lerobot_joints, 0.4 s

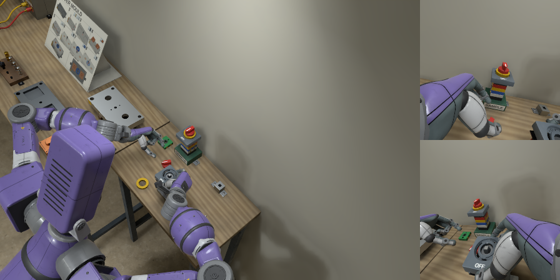R joints 142 43 -113 128 -139 37 -49, 492 37 129, -1 72 -69, 100 2 0, 48, tips 16 4 125, 15 89 126, 6 45 62, -10 43 56. L joints 118 75 -86 128 53 -45 104, 535 172 121, 24 -66 -71, -94 -34 0, 28, tips 15 -17 124, 15 -76 125, 7 -44 74, -10 -41 66. Torso joints 343. Base. Camera 52 -519 1310, 45 40 -80, 75 -66 9
{"right_j1.pos": 141.9, "right_j2.pos": 42.7, "right_j3.pos": -112.9, "right_j4.pos": 127.5, "right_j5.pos": -139.0, "right_j6.pos": 37.3, "right_j7.pos": -49.3, "right_grip.pos": 50, "right_thumb_x.pos": 15.9, "right_thumb_y.pos": 3.8, "right_thumb_z.pos": 124.6, "right_index_x.pos": 14.8, "right_index_y.pos": 88.9, "right_index_z.pos": 125.7, "right_middle_x.pos": 6.1, "right_middle_y.pos": 45.4, "right_middle_z.pos": 62.4, "right_ring_x.pos": -9.9, "right_ring_y.pos": 43.4, "right_ring_z.pos": 55.5, "left_j1.pos": 117.7, "left_j2.pos": 75.0, "left_j3.pos": -86.4, "left_j4.pos": 127.9, "left_j5.pos": 52.8, "left_j6.pos": -44.6, "left_j7.pos": 103.9, "left_grip.pos": 29, "left_thumb_x.pos": 15.2, "left_thumb_y.pos": -17.0, "left_thumb_z.pos": 124.5, "left_index_x.pos": 15.0, "left_index_y.pos": -76.3, "left_index_z.pos": 125.4, "left_middle_x.pos": 6.6, "left_middle_y.pos": -43.8, "left_middle_z.pos": 74.2, "left_ring_x.pos": -10.1, "left_ring_y.pos": -40.5, "left_ring_z.pos": 65.7, "t1.pos": 343.2, "forward.pos": 0.0, "left.pos": 0.0, "turn_left.pos": 0.0}

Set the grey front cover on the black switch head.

{"right_j1.pos": 139.3, "right_j2.pos": 42.8, "right_j3.pos": -112.7, "right_j4.pos": 127.4, "right_j5.pos": -141.9, "right_j6.pos": 37.6, "right_j7.pos": -48.7, "right_grip.pos": 35, "right_thumb_x.pos": 15.9, "right_thumb_y.pos": 24.7, "right_thumb_z.pos": 123.6, "right_index_x.pos": 16.4, "right_index_y.pos": 69.2, "right_index_z.pos": 125.1, "right_middle_x.pos": 6.1, "right_middle_y.pos": 45.4, "right_middle_z.pos": 62.3, "right_ring_x.pos": -9.9, "right_ring_y.pos": 43.5, "right_ring_z.pos": 55.6, "left_j1.pos": 117.7, "left_j2.pos": 75.0, "left_j3.pos": -86.4, "left_j4.pos": 127.9, "left_j5.pos": 52.8, "left_j6.pos": -44.6, "left_j7.pos": 103.9, "left_grip.pos": 29, "left_thumb_x.pos": 15.6, "left_thumb_y.pos": -17.1, "left_thumb_z.pos": 124.5, "left_index_x.pos": 15.0, "left_index_y.pos": -75.7, "left_index_z.pos": 125.3, "left_middle_x.pos": 6.6, "left_middle_y.pos": -43.6, "left_middle_z.pos": 73.8, "left_ring_x.pos": -10.1, "left_ring_y.pos": -40.7, "left_ring_z.pos": 65.0, "t1.pos": 343.3, "forward.pos": -0.2, "left.pos": 0.1, "turn_left.pos": 0.0}
